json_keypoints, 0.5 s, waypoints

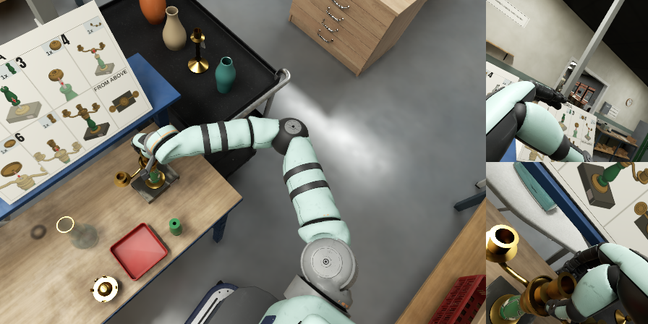R 574 -236 1083, -1 1 -100, 99 -10 -1, 32, tips 13 17 104, 20 61 105, 6 61 105. L 432 228 1434, -3 -100 -6, -96 4 -27, 81, tips 13 10 103, 18 -89 104, 3 -89 105. Base. Camera 188 -22 1952, 17 -39 -91, -80 -59 11
{"right": {"points": [574.4, -237.6, 1202.7, 547.7, -233.3, 1083.0, 599.3, -238.7, 1082.6], "thumb": [12.7, 16.9, 104.4], "index": [19.7, 61.3, 105.1], "middle": [5.6, 61.5, 105.0]}, "left": {"points": [435.5, 347.9, 1441.7, 384.0, 230.3, 1420.5, 480.7, 226.0, 1447.7], "thumb": [12.7, 10.3, 103.3], "index": [17.8, -89.0, 104.3], "middle": [3.4, -89.5, 105.3]}, "base": [0.0, 0.0, 0.000]}

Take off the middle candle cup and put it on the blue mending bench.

{"right": {"points": [575.2, -235.9, 1202.9, 563.7, -211.8, 1083.0, 586.0, -258.8, 1082.7], "thumb": [12.8, 17.0, 104.5], "index": [19.7, 61.2, 105.1], "middle": [5.8, 61.5, 105.0]}, "left": {"points": [435.4, 348.4, 1441.6, 383.9, 230.9, 1420.5, 480.7, 226.6, 1447.6]}, "base": [-0.1, -0.1, 0.000]}
